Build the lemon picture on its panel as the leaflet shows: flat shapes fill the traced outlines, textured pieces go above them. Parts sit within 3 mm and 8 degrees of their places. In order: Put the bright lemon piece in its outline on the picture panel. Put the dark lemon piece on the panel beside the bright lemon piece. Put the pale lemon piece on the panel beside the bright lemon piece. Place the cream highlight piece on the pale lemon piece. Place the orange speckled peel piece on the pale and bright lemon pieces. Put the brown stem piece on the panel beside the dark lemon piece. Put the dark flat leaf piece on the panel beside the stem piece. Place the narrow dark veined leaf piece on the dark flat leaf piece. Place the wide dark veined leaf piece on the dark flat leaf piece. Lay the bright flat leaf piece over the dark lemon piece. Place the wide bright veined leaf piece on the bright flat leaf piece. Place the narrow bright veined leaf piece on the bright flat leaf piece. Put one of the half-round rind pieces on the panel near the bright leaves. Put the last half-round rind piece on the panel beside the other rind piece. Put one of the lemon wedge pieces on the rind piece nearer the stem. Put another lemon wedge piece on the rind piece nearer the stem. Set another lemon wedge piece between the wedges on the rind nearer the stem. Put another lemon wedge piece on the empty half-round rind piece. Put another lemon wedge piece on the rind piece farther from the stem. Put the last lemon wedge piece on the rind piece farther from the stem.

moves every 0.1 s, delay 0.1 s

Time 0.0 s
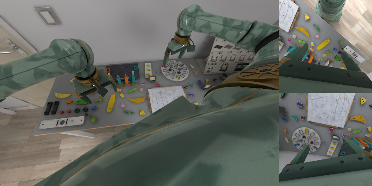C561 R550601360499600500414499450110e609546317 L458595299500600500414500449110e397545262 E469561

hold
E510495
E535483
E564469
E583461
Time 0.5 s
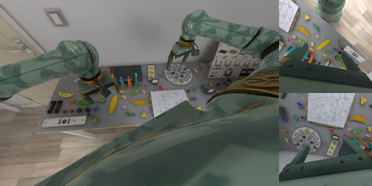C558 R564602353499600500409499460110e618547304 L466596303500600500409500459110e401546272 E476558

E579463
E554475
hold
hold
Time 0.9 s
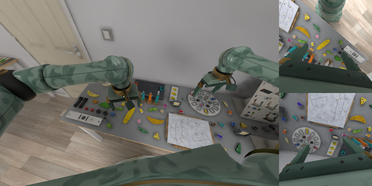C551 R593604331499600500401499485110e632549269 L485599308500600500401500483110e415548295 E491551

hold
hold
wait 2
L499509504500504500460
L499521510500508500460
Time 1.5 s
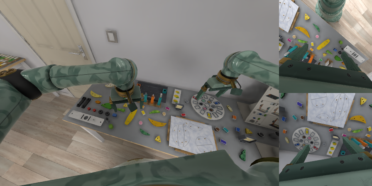C550 R595604329499600500401499487110e633549267 L487599308500600500401501486107e416550296 E492550

L498536516500514500464
L498547521500518500500
R500499499 L497553524500520500500e509547487
L497554524501520500500e511546485
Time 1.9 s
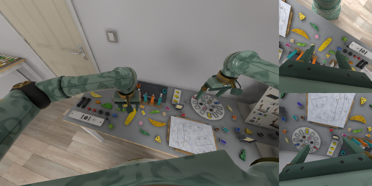C550 R595604329499600500401499487110e633549267 L486613314500600500400500504070e417561294 E492550

L498554523501520500500
L498554523501519500500
L498550520501517499500
L498543516502514499500
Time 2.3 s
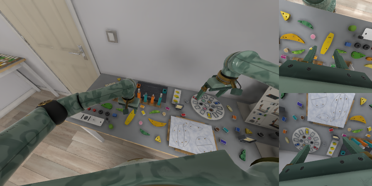C550 R595604329499600500401500487110e633549266 L485639326499600498406500535056e425580288 E492550

L498531512502510500500
L499520508502507500500
L500512504
L501508501
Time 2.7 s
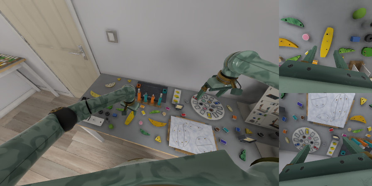C550 R595604329499600500401500487110e633549266 L484651330499600500412500547056e429583286 E492550

L500505500
L500503499
hold
hold
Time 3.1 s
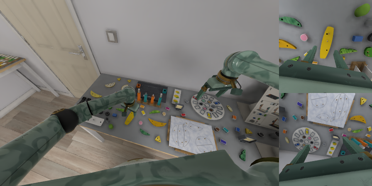C550 R595604329499600500401499487110e633549266 L484653330500600500412500548056e430585285 E492550

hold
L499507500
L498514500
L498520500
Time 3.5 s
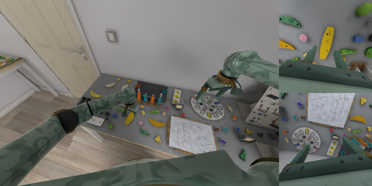C550 R595604329499600500401499487110e633549266 L484656330500600500412500548056e431586285 E492550

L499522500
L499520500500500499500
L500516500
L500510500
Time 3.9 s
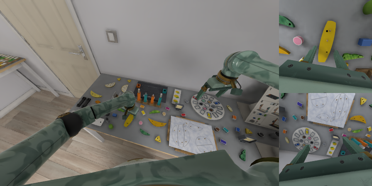C550 R595604329499600500401499487110e633549266 L483665331500600500412500548056e434589283 E492550

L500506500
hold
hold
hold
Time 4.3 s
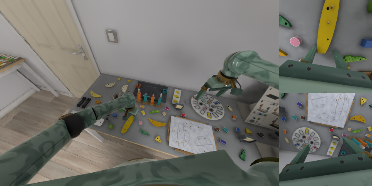C550 R595604329499600500401499487110e633549266 L483667331500600500412500548056e435589283 E492550

hold
hold
L500491499
L500482499
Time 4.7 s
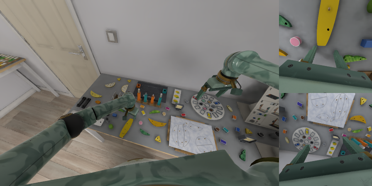C550 R595604329499600500401499487110e633549266 L483666330500600500412500548056e435589282 E492550

L499477500
L499478500
L500483500
L500489500
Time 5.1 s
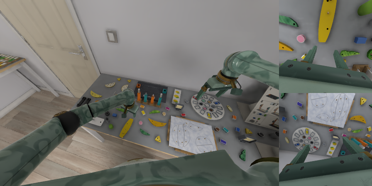C550 R595604329499600500401499487110e633549266 L483657330501600500412500548056e430586284 E492550

hold
L500498500
hold
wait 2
L498493494
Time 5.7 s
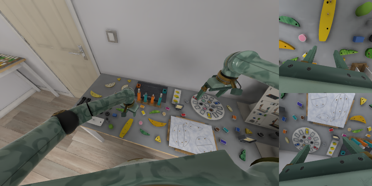C550 R595604329499600500401499487110e633549266 L483655331500600500412500548056e430586284 E492550

L496486487500499501500
L492483475
L488484464
L487493461499499500500
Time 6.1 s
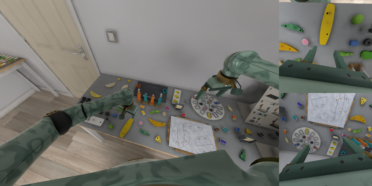C550 R595604329499600500401499487110e633549266 L480649321500600501412499547056e420585282 E492550

L488502464
L492507474
L495508483
L498508492
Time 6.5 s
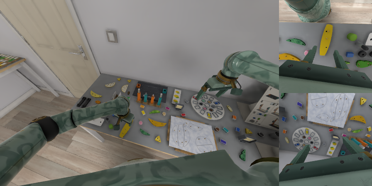C550 R595604329499600500401499487110e633549266 L477650310500600500411500546056e414587279 E492550

L499507497
L500505499
L500503500
hold
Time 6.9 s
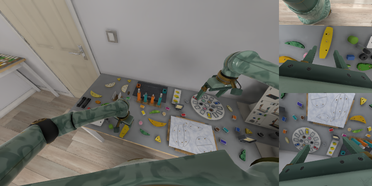C550 R595604329499600500401499487110e633549266 L477653309500600500411500546056e414588277 E492550

hold
hold
L500507500
L500515500
L500520500
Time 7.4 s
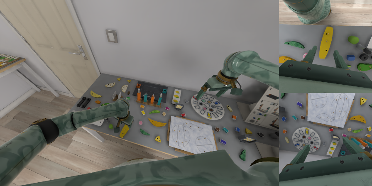C550 R595604329499600500401499487110e633549266 L477654309500600500411500546056e414589277 E492550

L500522500
L500521500
L500517499
L500510500
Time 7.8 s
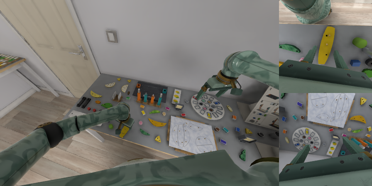C550 R595604329499600500401499487110e633549266 L477663309499600499411500546056e417592275 E492550

L500505500
hold
L500501499
hold
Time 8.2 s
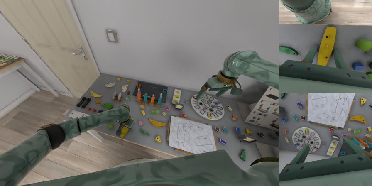C550 R595604329499600500401499487110e633549266 L477667309499600500411500546056e418593274 E492550

hold
L500499500
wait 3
L500500500500500499470
hold
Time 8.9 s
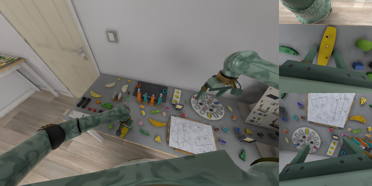C550 R595604329499600500401499487110e633549266 L477667309500600500411500546053e417594274 E492550

L500500499500500500500
hold
hold
hold
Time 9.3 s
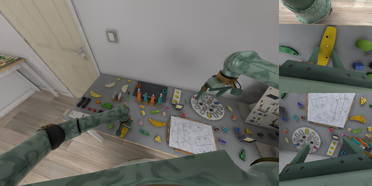C550 R595604329499600500401499487110e633549266 L477667309500600500411500546039e417594274 E492550

L499496500
L499491500
L500485500500498500500
L500480500500494500500
L500472500500486500500
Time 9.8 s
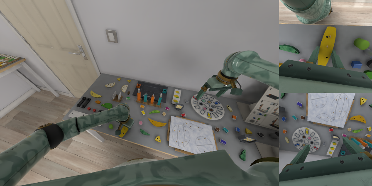C550 R595604329499600500401499487110e633549266 L477663309500600500411500545039e416592274 E492550

L500464500500476500500
L499464500499471500500
L499472500499471500500
L500483500499477501500
